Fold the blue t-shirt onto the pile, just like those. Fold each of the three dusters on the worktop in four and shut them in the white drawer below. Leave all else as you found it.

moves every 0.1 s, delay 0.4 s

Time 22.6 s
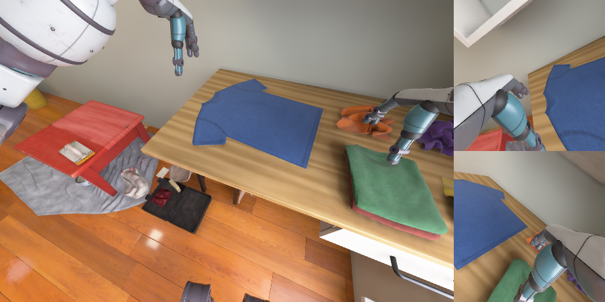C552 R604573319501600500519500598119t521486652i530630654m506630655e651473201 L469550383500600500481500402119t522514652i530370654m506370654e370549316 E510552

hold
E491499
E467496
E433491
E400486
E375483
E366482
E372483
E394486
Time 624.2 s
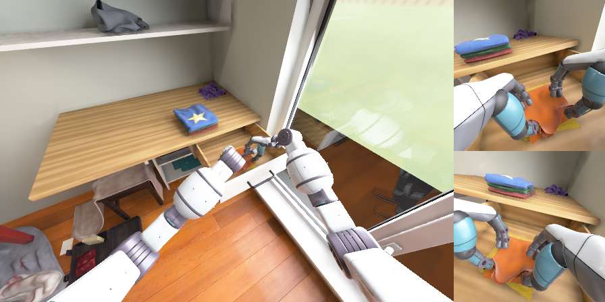C546 R536661396465593486454496589041t522527653i530589655m506588655e594633273 L514661385532593520546504411041t521473653i530412655m506411654e428641272 E500546

R503500497497500499500 L502500496
R502500497498500499500 L502500497498500499500
R502500497498500499500 L502501497498500499500
R502500497 L502500498
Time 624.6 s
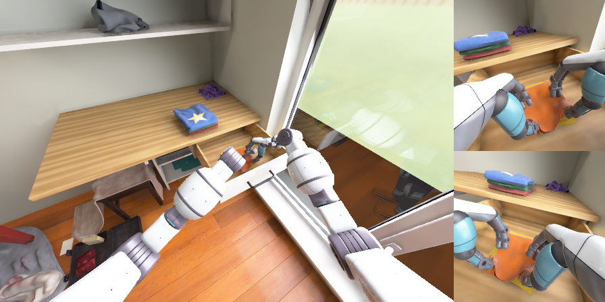C546 R537662394467593483455500589041t522527653i530589655m506588655e595632273 L515661383533593517546500411041t521473653i530412655m506411654e428642272 E500546

R501500498499500499500 L501500499499500500500
R500500499
hold
hold
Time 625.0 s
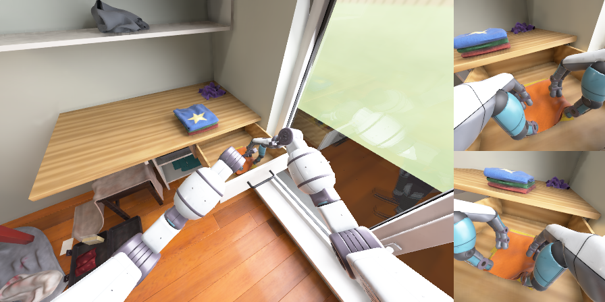C546 R538662393468593480455503589041t521527653i530589655m506588655e596632273 L516662381535593514545497411041t521473653i530412655m506411654e429642271 E500546

hold
R500492501 L500493500
R499484501501500501500 L500485501
R499479501 L499480502501500500500e497495509
R499479501501500501500 L499479501e491491513
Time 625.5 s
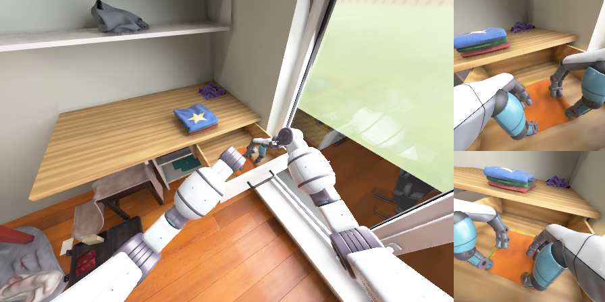C546 R538662393469593480455504589041t522527653i530589655m506588655e596632273 L516662381535593514545496411041t521473653i530412655m506411654e429642271 E500546

R499476502501500501500 L498478502501500501500e491490514
R499474502501500501500 L498475503e496491512
R499474502501500501500 L499476502501500501500e500494510
R498471503502500501500 L499473503502501501500e500493510
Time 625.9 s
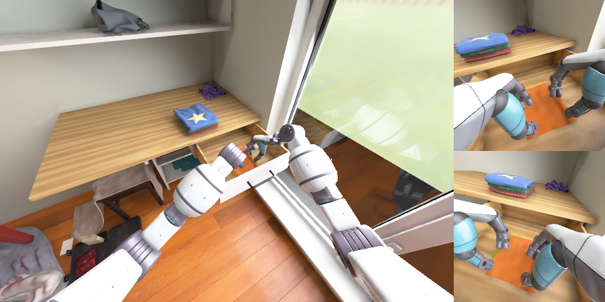C546 R538655393468593481455503589041t521527653i530589655m506588655e597631274 L515656381535593514545497411041t521473653i530412655m506411654e429641273 E500546

R498470503504501502500 L499473503503501502500e499493510
R498469503505501503500 L498471504504501502500e498492511
R499470503506502503500 L498469504505502502500e497492511
R498467504506502503500 L497468505506502503500e496491512
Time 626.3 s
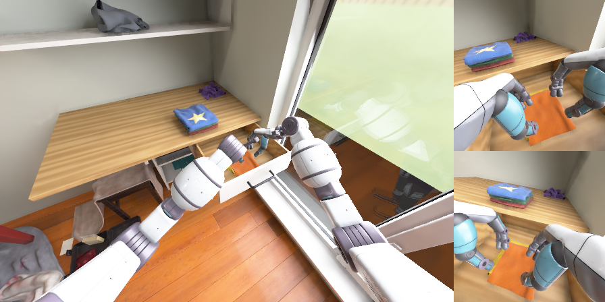C546 R537645394467593483455500589041t521527653i530589655m506588655e598629276 L515645382534593516545499411041t521473653i530412655m506411654e427637278 E500546

R498467504506502503500 L497467506506502503500e496490513
R497466505507502504500 L497467506506502503500e496489513
R497465505507502504500 L496467507506502503500e496489513
R497465505507502503500 L496467507506502503500e496489513
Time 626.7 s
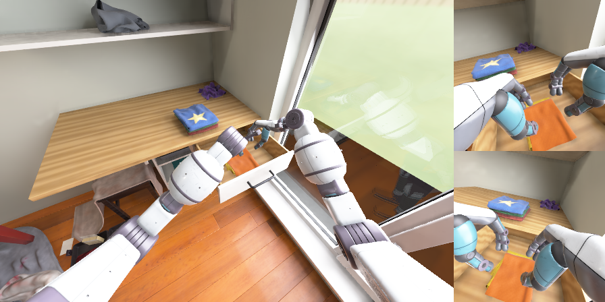C546 R537632396463593491457492590041t521527653i530589655m506588655e599628277 L514633384532592521543506410041t521473653i530412655m506411654e426634283 E500546

R497464505507502503500 L496468507506501503500e496489512
R497464505506503502500 L496468507507502503500e495488512
R497463504506505500500 L496470506508503503500e492489510
R496464504505506498500 L494471505509503503500e489490508
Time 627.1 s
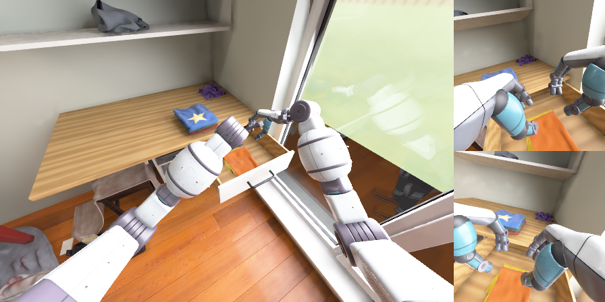C546 R535617398459591501460481590041t521527653i530589655m506588655e599627279 L512619387528591529540516410041t521473653i530412655m506411654e425630288 E500546

R496462505505507497500 L492472504509504502500
R496462505505507497500 L489472503509505502500
R496463505505507497500 L486473501510505503500
R496464505504507497500 L484473499510504503500
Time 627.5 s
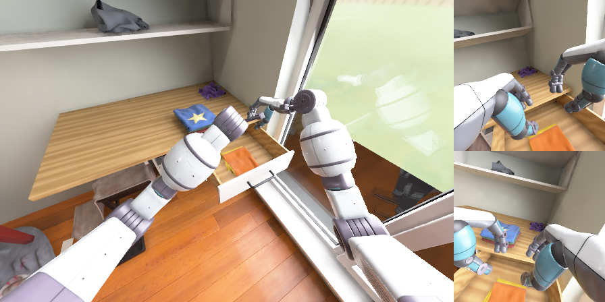C546 R534602400458590512466472590041t521527653i530589655m506588655e598625281 L511606390525589538536527411041t521473653i530412655m506411654e422625293 E500546

R497464505504507497500 L481475498510504502500e473492497
R497464505505507497500 L479476497509505502500e469491495
R498464505505507497500 L478477496509505503500e468491492
R497464505505507496500 L477477495509505502500e469492490
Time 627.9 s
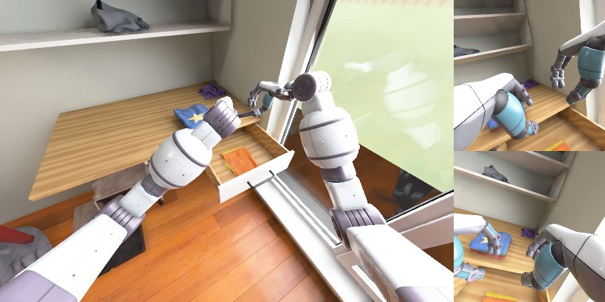C546 R533587403464591521473468591041t521527653i530589655m506588655e597620287 L506594391524584548529541414041t521473653i530412655m506411654e416622294 E500546

R498466504504507496500 L475479494509504502500e467493488
R497468504504507497500 L473480493509504502500e466493486
R498468505504506497500 L473480493509504502500e466491484
R498469505504506497500 L473482492508504502500
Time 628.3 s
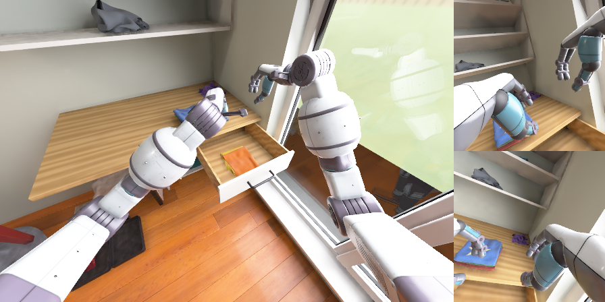C546 R532571405470590531481463591041t521527653i530589655m506588655e595615294 L497584390525578557522553418041t521473653i530412655m506411654e404618293 E500546

R498470505504506497500 L473483492508504502500
R498472504504506498500 L473484492508504502500
R498473504503505498500 L473485492507504502500
R498474504503505498500 L474486492507503502500e468487480
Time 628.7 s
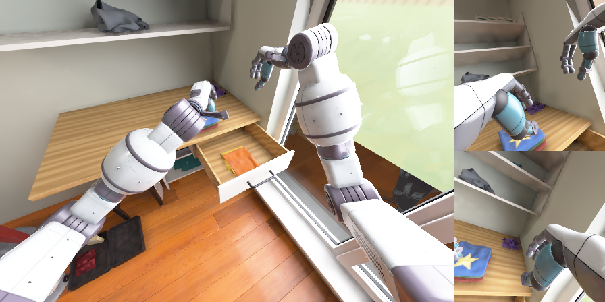C546 R532558408477590538488458590041t521527653i530589655m506588655e593608301 L487575388526571565515564424041t521473653i530412655m506411654e390615287 E500546

R498475504503505497500 L475488493506503502500
R499478504503504497500 L476489493506503501500
R500479504503504498500 L478490493506503501500
R500482503503504498500 L481492494505502501500
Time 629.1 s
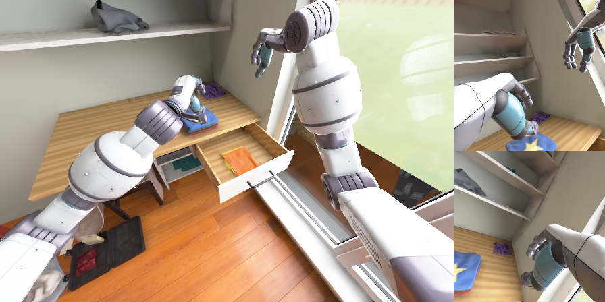C546 R531546410483588544494454589041t521527653i530589655m506588655e590601307 L476568384528565571509572431041t521473653i530412655m506411654e377611279 E500546

R499489501 L489495497
L496498499
hold
R501500501
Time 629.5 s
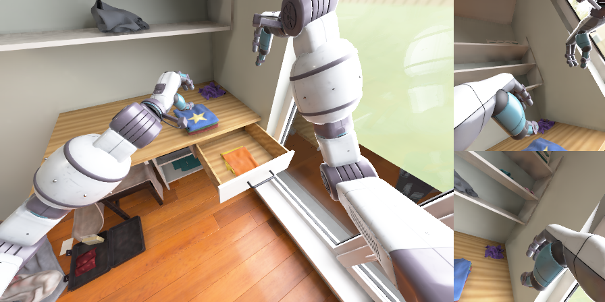C546 R531537411489587549498451587041t521527653i530589655m506588655e588594312 L466564382529559575505578437041t521473653i530412655m506411654e365606271 E500546

hold
hold
B502501503
B507505513
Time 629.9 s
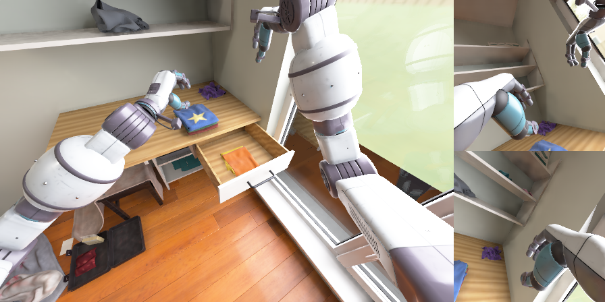C546 R531535411491586550499450586041t521527653i530589655m506588655e588592313 L464563381529558576504578438041t521473653i530412655m506411654e362605268 E500546

B515510527
B524516541
B532522553
L497502503500501500500 B537526564
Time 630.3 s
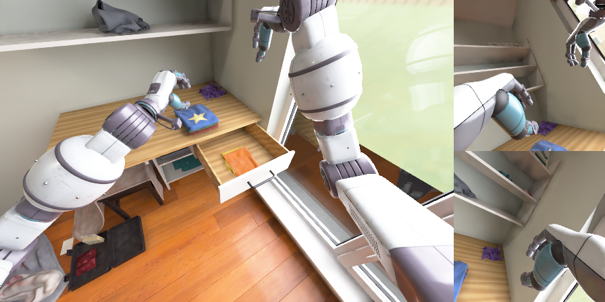C546 R531534412490586550499450586041t521527653i530589655m506588655e588592313 L464562381529558576504579438041t521473653i530412655m506411654e362605268 E500546

B541529571
B543531576
L499500499 B544532578
B543532577
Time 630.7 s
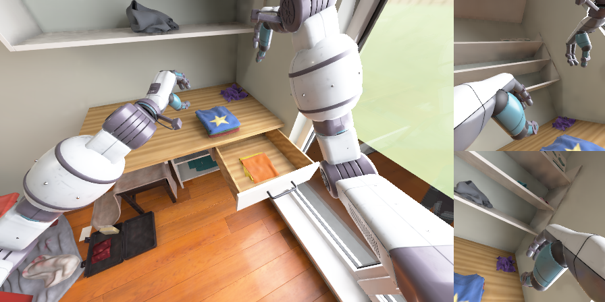C546 R531535412490586550499450586041t521527653i530589655m506588655e591593309 L464563381529558576504578438041t521473653i530412655m506411654e365605269 E500546

B542530573
B538527567
B533523558
B526519546
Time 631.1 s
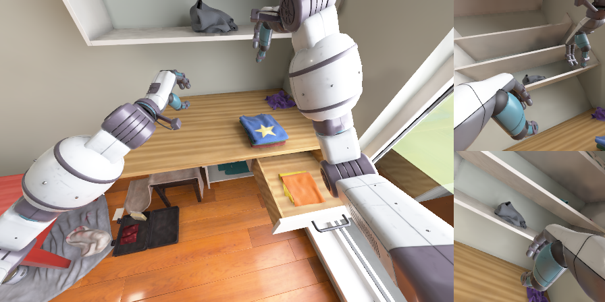C546 R531535412490586550499450587041t521527653i530589655m506588655e592592308 L464563381530558576504579438041t521473653i530412655m506411654e365604269 E500546

B519513533
B511507519
hold
hold
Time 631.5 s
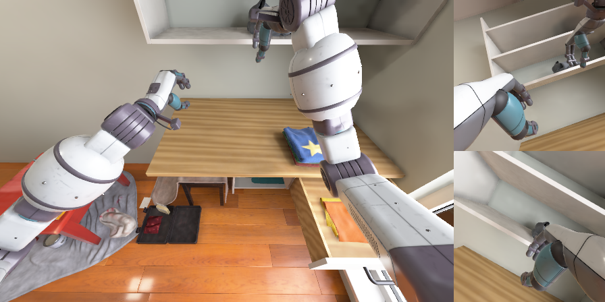C546 R531535412491586550499450587041t521527653i530589655m506588655e591592310 L464563381530558576504578438041t521473653i530412655m506411654e365604268 E500546

hold
hold
hold
hold
